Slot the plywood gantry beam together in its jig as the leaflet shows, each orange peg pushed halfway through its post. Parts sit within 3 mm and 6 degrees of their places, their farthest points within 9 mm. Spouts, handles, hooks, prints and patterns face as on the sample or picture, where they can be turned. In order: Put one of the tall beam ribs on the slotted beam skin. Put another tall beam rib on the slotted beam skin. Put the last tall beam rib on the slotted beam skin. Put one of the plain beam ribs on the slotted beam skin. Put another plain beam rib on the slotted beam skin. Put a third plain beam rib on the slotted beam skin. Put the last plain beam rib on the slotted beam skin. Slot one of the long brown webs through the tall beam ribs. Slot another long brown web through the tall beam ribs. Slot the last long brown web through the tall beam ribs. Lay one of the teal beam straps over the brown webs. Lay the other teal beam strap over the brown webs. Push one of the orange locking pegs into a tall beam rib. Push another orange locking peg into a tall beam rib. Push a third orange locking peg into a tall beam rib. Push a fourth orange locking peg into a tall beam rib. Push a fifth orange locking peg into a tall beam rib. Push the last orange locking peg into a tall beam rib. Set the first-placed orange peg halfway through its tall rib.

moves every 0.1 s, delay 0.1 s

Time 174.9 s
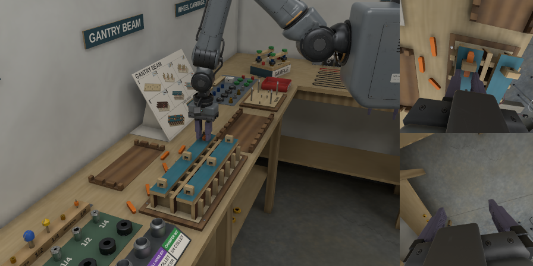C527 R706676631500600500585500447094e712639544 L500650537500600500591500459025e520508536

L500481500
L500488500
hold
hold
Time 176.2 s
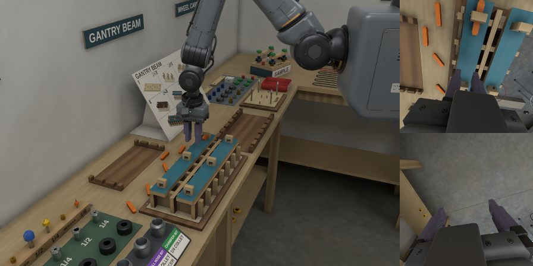C527 R694676606500600500585500447094e700639519 L488644512500600500591500459025e514502510

B440521500
B442520501
B446518501
B453516500
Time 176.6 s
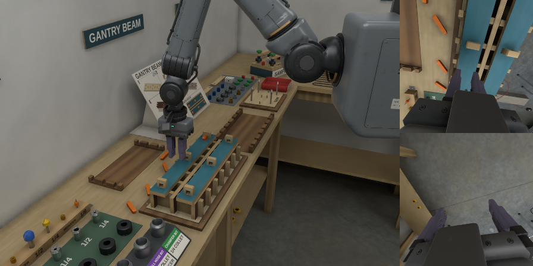C527 R682676581500600500585500447094e688639495 L476644486500600500591500459025e502502485

B462513500
B473510500
B484506500
B495502502
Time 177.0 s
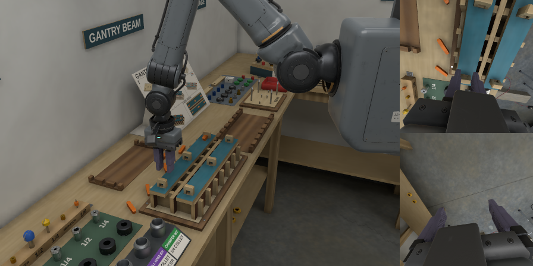C527 R676676568500600500585500447094e682639482 L470644474500600500591500459025e496502473

B500500510
B501499522
B500499537
B500500550
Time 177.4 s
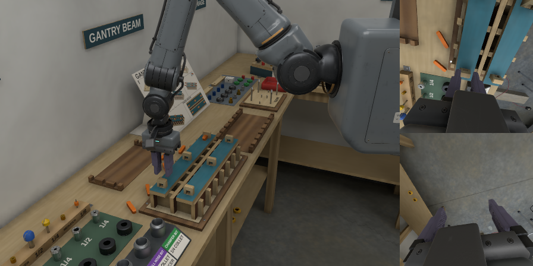C527 R671676572500600500587500451094e681639485 L469644468500600500593500463025e495502469

B500501560
B500501566
B499500571
B499500573
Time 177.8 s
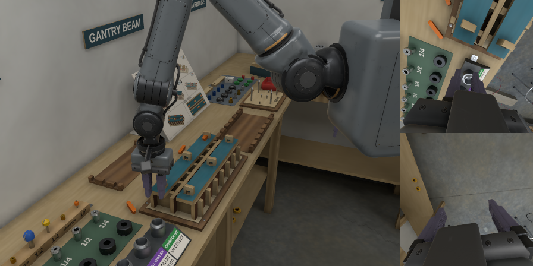C527 R641676581500600500596500471094e669639499 L467644436500600500599500484025e492502441

B500500571
B500500567
B500500560
B500500550
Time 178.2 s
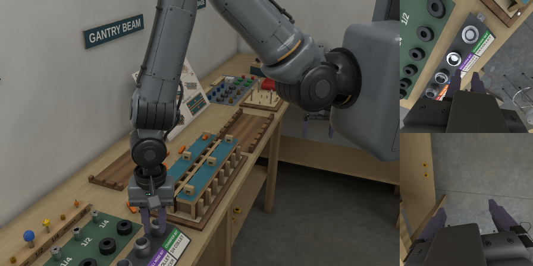C527 R612676584500600500600500492094e656639509 L471644406500600500600500505025e495502416

B500500537
B500500524
B500500511
hold
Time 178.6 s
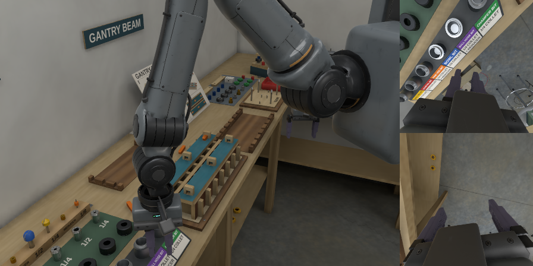C527 R600676583500600500600500500094e651639512 L474644394500600500599500513025e497502406

hold
hold
hold
hold
R500495500e500495500 L500495500e500495500
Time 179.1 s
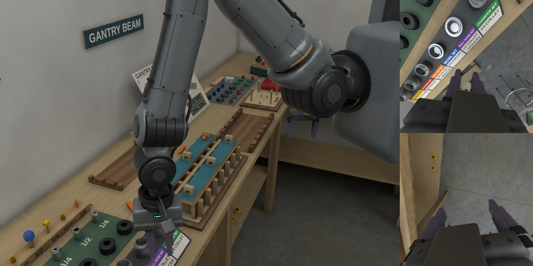C527 R600676583500600500600500500094e651639512 L474644395500600500599500513025e497502407

R500487500e500487500 L500487500e500487500
R500480501e500481500 L500480500e500481500
R500478500e500479500 L500478500e501479500
R500480500e500479500 L500481500e499480499
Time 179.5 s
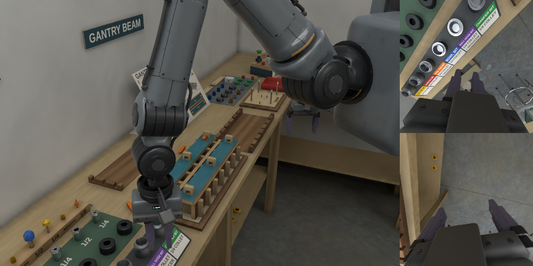C527 R600669583500600500600500500094e651634512 L474637394500600500599500513025e498497407

R500487500e500484500 L500487500e498486499
R500495500e500493499
hold
hold
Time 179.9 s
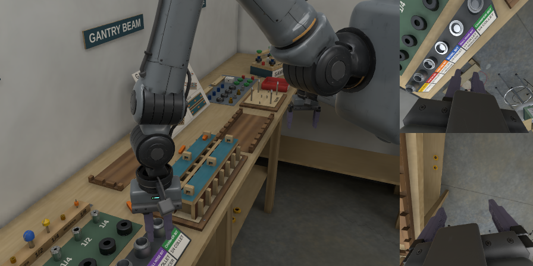C527 R600665583500600500600500500094e651628512 L474633395500600500599500513025e497491406

L500499500
hold
hold
Le506500484
Le511500471
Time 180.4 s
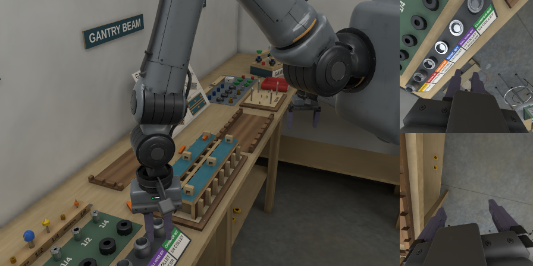C527 R600664583500600500600500500094e651628512 L474632394500600500599500513025e497491406

Le512502468
Le512504469
Le512506469
Le512508470
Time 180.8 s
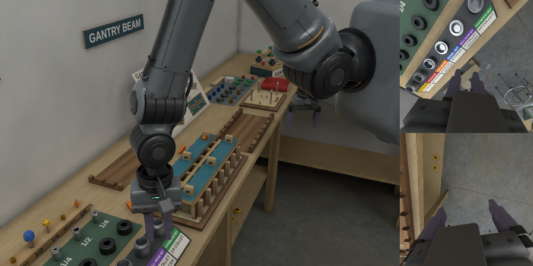C527 R600665583500600500600500500094e651628512 L474632395500600500599500513025e502492393

Le511510471
Le511511471
Le511513472
Le511515473
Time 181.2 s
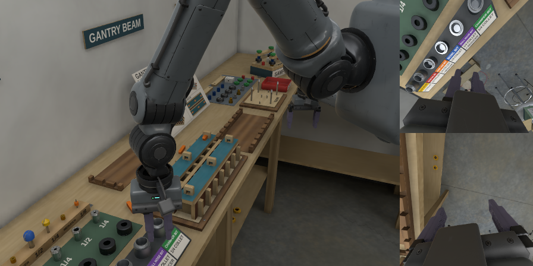C527 R600664583500600500600500500094e651628512 L474632395500600500599500513025e508496380

Le511517473
Le510518474
Le510519476
Le510521477
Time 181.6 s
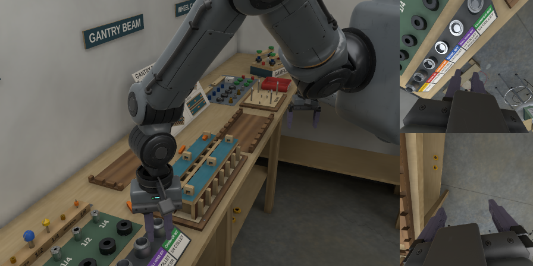C527 R600664583500600500600500500094e651628512 L474632394500600500599500513025e512503368

Le509523478
Le509524479
Le508525481
Le508526482
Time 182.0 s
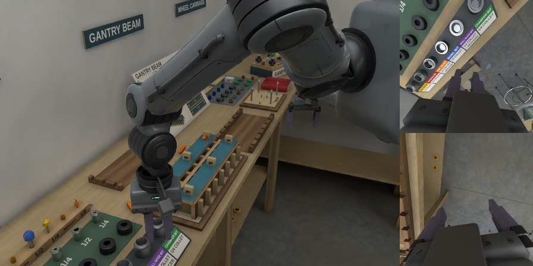C527 R600665583500600500600500500094e651628512 L474632394500600500599500513025e517513358

L500500502e505523486
L500501508500501500500e497510497
L501502518
L501503533500502500500
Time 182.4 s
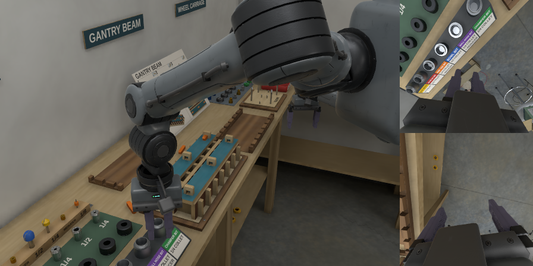C527 R600665583500600500600500500094e651628512 L475633398500600501599500512025e517522354

L501504546500504500500
L502505555500504500500
L502506559500504500500
L502506559500505500500e456526529
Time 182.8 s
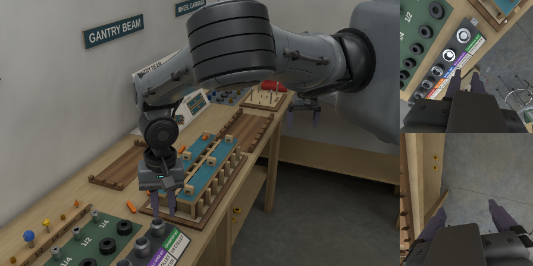C527 R600664583500600500600500500094e651628512 L475635418500600500600500507025e505526359

L502506560500505500500e457531532
L502505560500504500500
L502505560500504500500
L503506559500505500500
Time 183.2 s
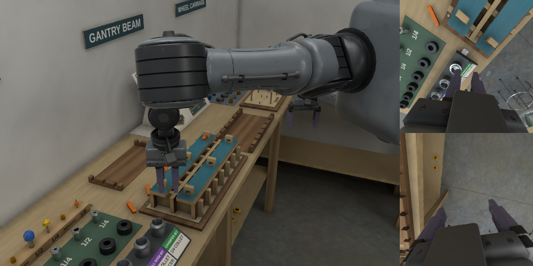C527 R600664583500600500600500500094e651628512 L476637444500600500600500500025e486538374

L502506558500505500500
L502505552500504500500
L502504545500503500500
L502504545500503501500e488517543
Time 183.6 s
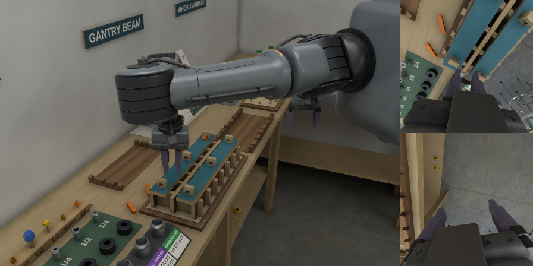C527 R600664583500600500600500500094e651628512 L477639468501600500600500494025e474554395

L502505550500504501500e489505551
L501504556500505501500e492501556
L501505558500504500500e496499558
L503506559500504500500e500490561
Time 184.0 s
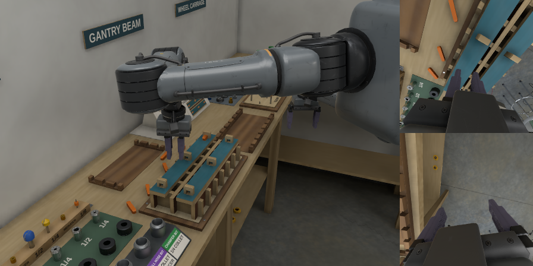C527 R600664583500600500600500500094e651628512 L478642491500600500599500487025e469559418

L502505560501505500500e504484562
L502505560501505500500e510480561
L502506559500504500500e516483562
L502506559500504501500e522490561
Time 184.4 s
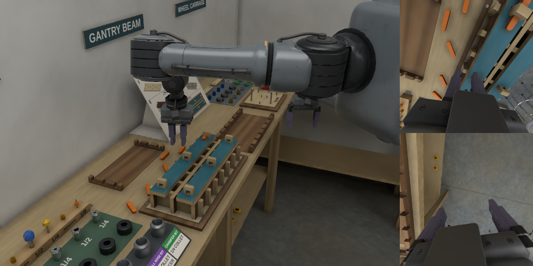C527 R600664583500600500600500500094e651628513 L479644517500600500598500481025e471552445

L502506559501505501500e526498557
L502506558501505500500e532504555
L502508553500505500500e536513552
L503511549500505500500e542516550
